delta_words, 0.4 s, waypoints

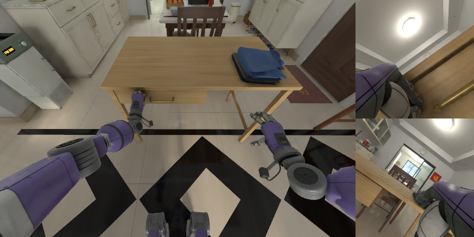R 309 434 255, 1 79 62, 0 -62 79, 96, tips 15 -12 123, 21 105 124, 4 106 125, -12 107 122. L -201 521 539, 1 48 88, 0 88 -48, 0, tips 12 -38 121, 22 -45 124, 3 -47 123, -13 -51 122. Base. Head 0 54. Camera 1215, 0 81 58, 100 0 0

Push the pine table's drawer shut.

R down 1 away 1 tipaway 0t500500500i500500500m500499500r500500500 L left 1 down 1 away 1 tipaway 0t500499499i501495502m500495502r500500500 B500500500
